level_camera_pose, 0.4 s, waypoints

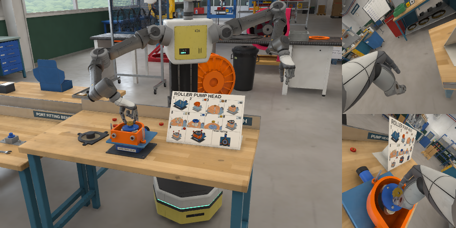R -235 624 1544, 0 100 1, 100 0 6, 16, tips 15 28 134, 17 72 135, 7 48 67, -11 47 61. L 656 478 1770, -1 100 0, -18 0 98, 24, tips 14 -23 134, 16 -79 135, 7 -47 80, -11 -44 72. Base. Camera 1638, -1 35 93, 100 2 0
R441656636500600501600500506016t500500500i500500500m500500500r500500500 L664620693499600500482500598024t500500500i500500500m500500500r500500500 B500500500

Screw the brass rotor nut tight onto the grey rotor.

R441656635500600500594500466017t500499499i500502500 Lt500500501i500500499m500500501
